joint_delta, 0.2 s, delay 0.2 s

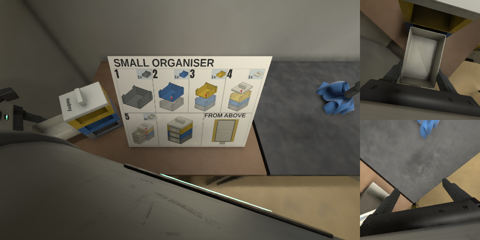R joints 109 69 -107 96 -85 88 39, 446 -389 1068, 5 -1 -100, -22 -98 0, 110. L joints 97 138 -115 117 -85 65 -67, 156 489 927, 26 -24 -94, -68 -74 0, 77. Torso joints 483. Base. Head 17 60. Camera 103 20 1339, 47 15 -87, 30 -96 0

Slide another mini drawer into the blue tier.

R499500499500500499500500 L470479499514506465522490 B500500500
